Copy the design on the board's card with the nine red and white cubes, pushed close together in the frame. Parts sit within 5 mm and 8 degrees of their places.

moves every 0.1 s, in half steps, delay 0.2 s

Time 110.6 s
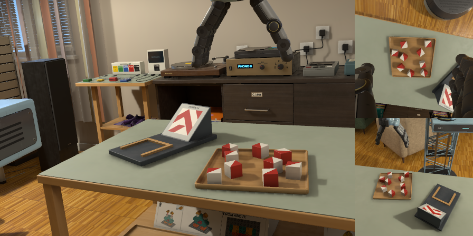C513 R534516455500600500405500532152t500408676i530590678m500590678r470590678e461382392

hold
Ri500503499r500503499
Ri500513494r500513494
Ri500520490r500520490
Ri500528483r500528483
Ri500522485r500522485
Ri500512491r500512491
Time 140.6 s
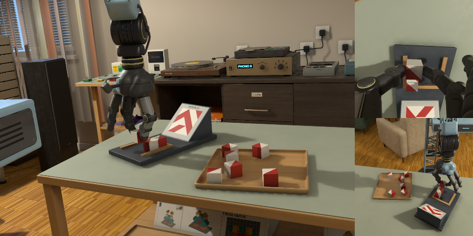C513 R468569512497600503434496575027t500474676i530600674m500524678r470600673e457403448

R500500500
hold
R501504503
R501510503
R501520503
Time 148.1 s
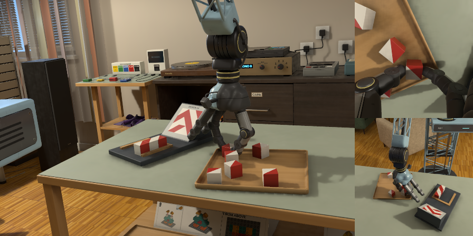C513 R530581501498600503434496575028t500473676i530619662m500525678r470619661e491423438

R480468512500484500500i500492505r500493505
R463462521500474500500i500492505r500492505
R448462528500462500500
R433466538500452500500i500495503r500495503
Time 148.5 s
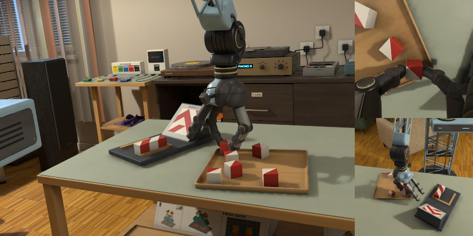C513 R528578502498600503429496571028t500474676i530610668m500525678r470612667e490420437

R425472543498444499500i500495503r500495503
R421476547500442500500
R419478546500440500500
R420484544499442502500
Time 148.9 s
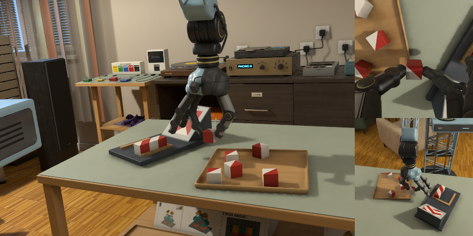C513 R514570510498600501409497541028t500474676i530603673m500525678r470604672e484415438

R419488546499440502500
R418490548500440500500
R419492546500440500500
R419494546502442501500
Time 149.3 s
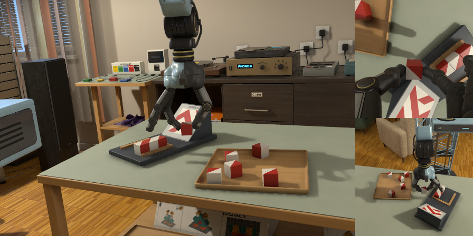C513 R498567519497600500400497500028t500474676i530601673m500525678r470603673e481415441

R417498545501442503500
R423500544500444500500
R429504540500448500500
R442508534500458500500
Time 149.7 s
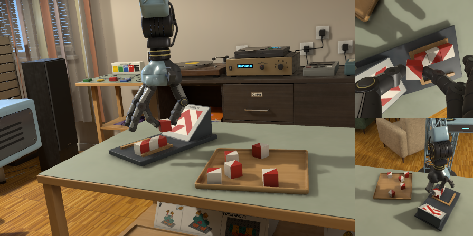C513 R481566528497600499408497460028t500474676i530601674m500525678r470603673e479417447

R457512524502468501500
R471510516502478501500
R484510507
R496506503
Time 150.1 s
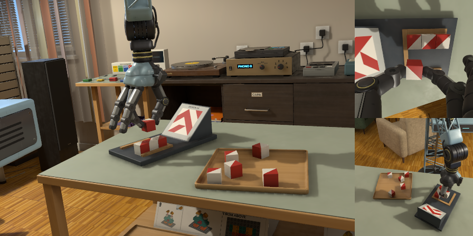C513 R471568535498600498423497436028t500474676i530601674m500525678r470603673e477420451

R500502500500500500500
hold
hold
hold
R500506500
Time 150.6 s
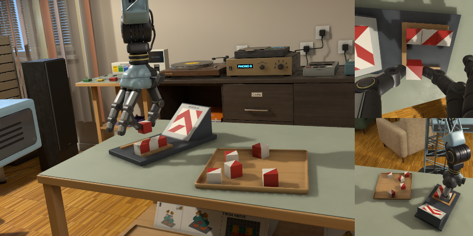C513 R469569535498600498425497434028t500474676i530601674m500525678r470603673e477421452

R500512500
R500522500
R500526500
R500528500
R500528500
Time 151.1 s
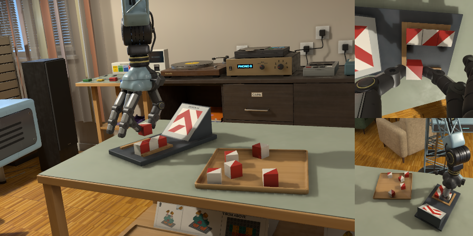C513 R469572535498600498425497434028t500474676i530601674m500525678r470603673e478423454

R499524502
R501518503
R503512504
R503508504
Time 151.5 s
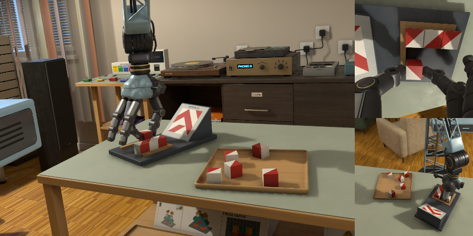C513 R469577536497600498425497434028t500474676i530601674m500525678r470603673e478426456

hold
hold
hold
hold
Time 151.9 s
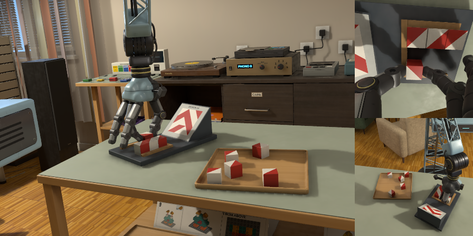C513 R470578536498600498425497434028t500474676i530601674m500525678r470603673e478427456

Rt500502499m500496499
Rt500499500m500499500
Rm500501500
Rt500499500
Rt500499500m500501500
Rt500498500m500501500
Rt500497500m500503500
Rt500498500
Rt500498500i500508495m500501500r500507496
Ri500515490r500514491
R500494500i500516489r500515490
R500484500i500515489r500512491
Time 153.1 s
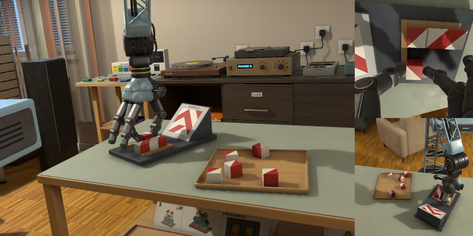C513 R470578536498600498425497434036t500470676i530605671m500529678r470606671e478427456

R505466496500502500500i500510492r500509492
R511446488500504500500r500506494
R531436474500510500500i500503497r500505496
R555440455500518500500
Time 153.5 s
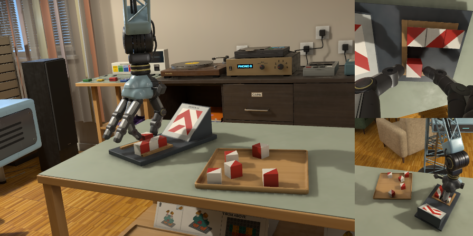C513 R470575536498600498425497434036t500469676i530621660m500529678r470620661e478425455

R577456436499526502500
R591470425499532502500i500501499
R595484420499534502500
R595494420498532499500
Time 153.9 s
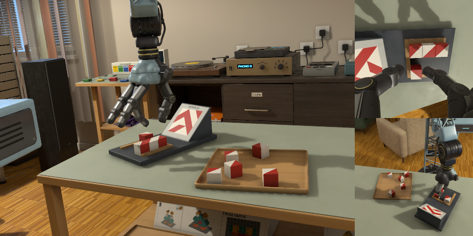C513 R482563526497600499416497446036t500469676i530624657m500529678r470625657e481414441

R596504419498532499500
R596508419500532500500
R597512421500534500500
R598516420499534502500
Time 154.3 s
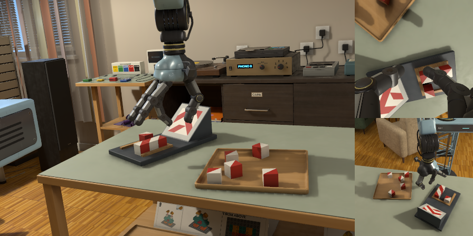C513 R501562510497600499406497466036t500469676i530624657m500529678r470625657e486411429

R590520426500530500500
R582524431500528500500
R565524445498522499500
R551524458498518499500
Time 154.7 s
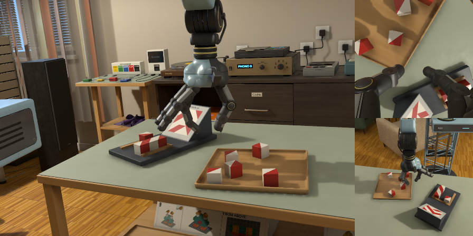C513 R520566494496600500401496488036t500469676i530624657m500529678r470625657e492413420

R532522472498512499500
R515514486
R504508497
hold
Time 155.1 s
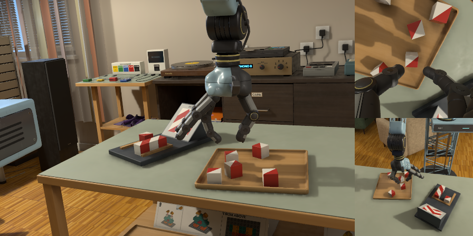C513 R529570487496600500400496499036t500469676i530624657m500529678r470625657e495415418

hold
hold
R500508500t500497500m500503500
R499518502
R499528502
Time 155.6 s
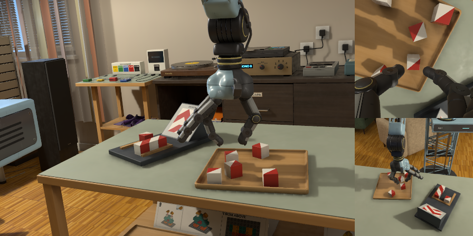C513 R529571486496600500400496499036t500469676i530624657m500529678r470625657e496416419

R499532502503500499500
R500534500
R500534500
R500524500
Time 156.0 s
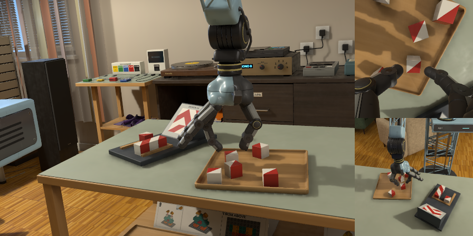C513 R529577487496600500400496499042t500466676i530624657m500531678r470625657e498419421

R498514499
hold
R500502500
hold
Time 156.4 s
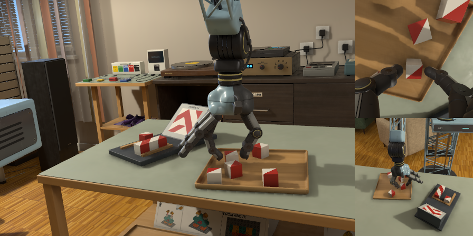C513 R529581486496600501400496499042t500466676i530624657m500531678r470625657e499421422

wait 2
Rt500504500m500496500
Rt500505500m500495500
Rt500505500m500495500
Rt500505500m500495500
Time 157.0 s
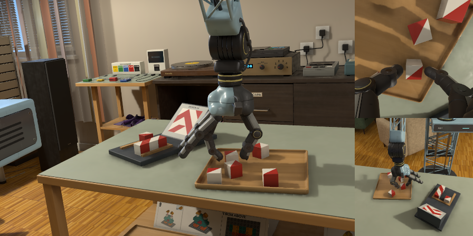C513 R529581487497600501400497499039t500468676i530624657m500530678r470625657e499421422

Rt500505500m500495500
Rt500505500m500495500
Rt500502499i500500501m500497499
Rt500504498i500497503m500493497r500497503
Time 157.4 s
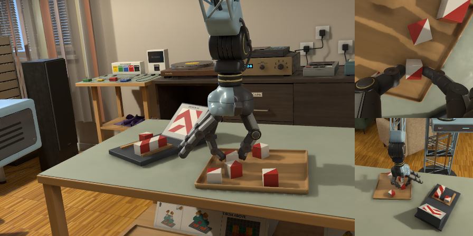C513 R529581487497600501400497499029t500473676i530625657m500525679r470625657e499421422

R497496501i500493506m500492497r500493506
R495490502500498500500t500505499i500493506m500492498r500492507
R488482509498494499500i500492506r500492506
R476476519498490499500i500492506r500493506
R458470534500484500500i500492506r500494504
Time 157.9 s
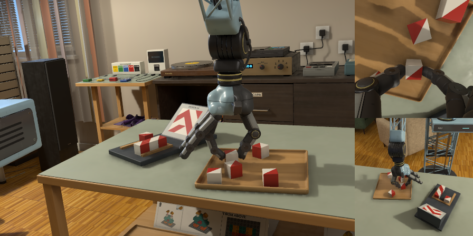C513 R529580487497600501400497499028t500473676i530619662m500524678r470618663e498420422

R441466543500480500500i500492505r500493505
R429464552500474500500i500492505
R423466560500472500500i500493504r500495503
R420468565499470502500t500505498i500493504r500498501
